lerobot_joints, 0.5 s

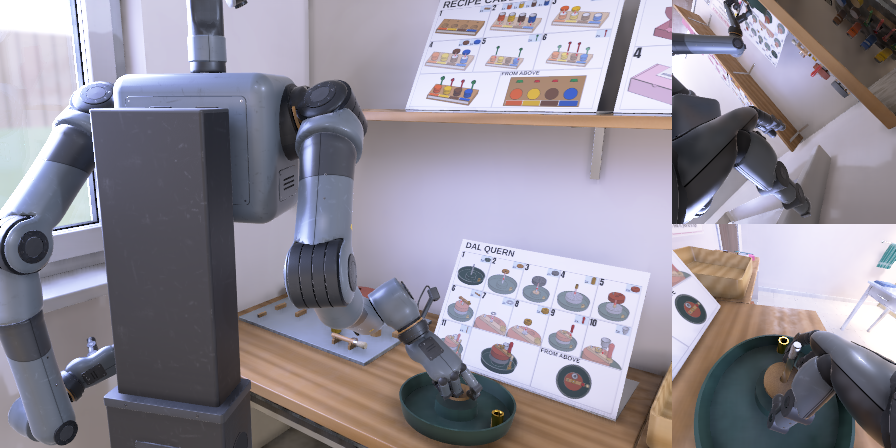R joints -49 12 -9 112 -31 -80 159, 154 -448 47, 31 -27 -91, -75 -66 -6, 30, tips 17 15 110, 27 78 110, 6 45 64, -14 43 57. L joints -53 13 -20 63 -9 104 -91, 91 266 114, 88 34 32, -28 93 -22, 96, tips 17 13 122, 29 -106 123, 6 -107 125, -18 -107 121. Torso joints 851. Base. Camera -848 -456 614, 94 24 -23, 25 -97 0
{"right_j1.pos": -49.2, "right_j2.pos": 12.4, "right_j3.pos": -9.0, "right_j4.pos": 111.9, "right_j5.pos": -30.5, "right_j6.pos": -79.5, "right_j7.pos": 159.2, "right_grip.pos": 31, "right_thumb_x.pos": 16.8, "right_thumb_y.pos": 14.7, "right_thumb_z.pos": 109.7, "right_index_x.pos": 26.8, "right_index_y.pos": 77.7, "right_index_z.pos": 109.5, "right_middle_x.pos": 5.6, "right_middle_y.pos": 44.8, "right_middle_z.pos": 64.2, "right_ring_x.pos": -13.5, "right_ring_y.pos": 42.6, "right_ring_z.pos": 57.1, "left_j1.pos": -52.8, "left_j2.pos": 13.3, "left_j3.pos": -19.8, "left_j4.pos": 62.6, "left_j5.pos": -9.5, "left_j6.pos": 103.6, "left_j7.pos": -90.5, "left_grip.pos": 100, "left_thumb_x.pos": 16.8, "left_thumb_y.pos": 12.6, "left_thumb_z.pos": 122.0, "left_index_x.pos": 29.1, "left_index_y.pos": -106.0, "left_index_z.pos": 123.5, "left_middle_x.pos": 5.6, "left_middle_y.pos": -106.9, "left_middle_z.pos": 124.6, "left_ring_x.pos": -18.0, "left_ring_y.pos": -107.0, "left_ring_z.pos": 121.0, "t1.pos": 851.3, "forward.pos": 0.0, "left.pos": 0.0, "turn_left.pos": 0.0}

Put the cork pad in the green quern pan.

{"right_j1.pos": -47.9, "right_j2.pos": 12.4, "right_j3.pos": -9.1, "right_j4.pos": 108.8, "right_j5.pos": -30.6, "right_j6.pos": -77.8, "right_j7.pos": 160.4, "right_grip.pos": 16, "right_thumb_x.pos": 17.8, "right_thumb_y.pos": 20.4, "right_thumb_z.pos": 108.5, "right_index_x.pos": 26.8, "right_index_y.pos": 72.0, "right_index_z.pos": 108.0, "right_middle_x.pos": 5.6, "right_middle_y.pos": 44.8, "right_middle_z.pos": 64.1, "right_ring_x.pos": -13.4, "right_ring_y.pos": 42.6, "right_ring_z.pos": 57.0, "left_j1.pos": -52.9, "left_j2.pos": 13.3, "left_j3.pos": -19.8, "left_j4.pos": 62.8, "left_j5.pos": -9.5, "left_j6.pos": 103.5, "left_j7.pos": -90.6, "left_grip.pos": 100, "left_thumb_x.pos": 16.8, "left_thumb_y.pos": 12.6, "left_thumb_z.pos": 122.0, "left_index_x.pos": 29.1, "left_index_y.pos": -105.9, "left_index_z.pos": 123.5, "left_middle_x.pos": 5.6, "left_middle_y.pos": -106.9, "left_middle_z.pos": 124.6, "left_ring_x.pos": -18.0, "left_ring_y.pos": -107.0, "left_ring_z.pos": 121.0, "t1.pos": 850.7, "forward.pos": 0.0, "left.pos": 0.0, "turn_left.pos": 0.0}
